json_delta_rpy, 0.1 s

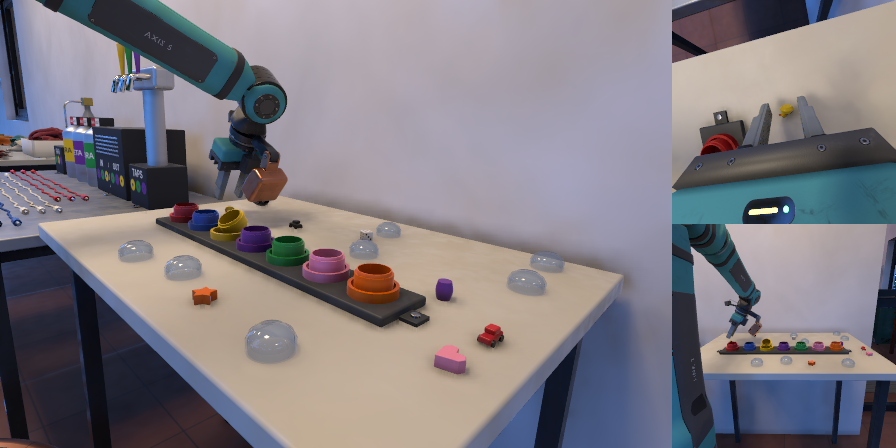R 620 -47 47, 11 48 -87, 97 -23 0, 37. Camera 0 -680 191, 84 50 -23, 52 -86 4

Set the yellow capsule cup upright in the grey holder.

{"arm": {"position": {"x": 0.1, "y": 0.0, "z": -5.2}}}
